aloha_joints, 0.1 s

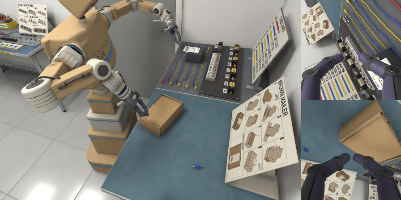R joints 134 74 -122 130 -67 -4 39, 399 -370 1005, 48 13 -87, -27 96 0, 3, tips 0 -9 146, 0 11 146. L joints 96 67 -105 86 -24 36 62, 523 316 1013, 45 -74 -49, -14 49 -86, 25, tips 0 21 146, 0 -21 146. Torso joints 491. Base. Camera 557 -946 1643, -16 71 -69, 99 15 -8
[1.674, 1.175, -1.838, 1.493, -0.422, 0.621, 1.086, 0.20, 0.000, 0.021, 0.146, 0.000, -0.021, 0.146, 2.343, 1.299, -2.125, 2.261, -1.171, -0.070, 0.673, 0.03, 0.000, -0.009, 0.146, 0.000, 0.011, 0.146, 0.491, 0.000, 0.000, 0.000]

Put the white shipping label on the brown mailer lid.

[1.559, 1.220, -1.784, 1.439, -0.311, 0.703, 1.191, 0.20, 0.000, 0.022, 0.146, 0.000, -0.021, 0.146, 2.344, 1.296, -2.125, 2.262, -1.173, -0.070, 0.677, 0.00, 0.000, -0.005, 0.146, 0.000, 0.007, 0.146, 0.491, 0.000, 0.000, 0.000]
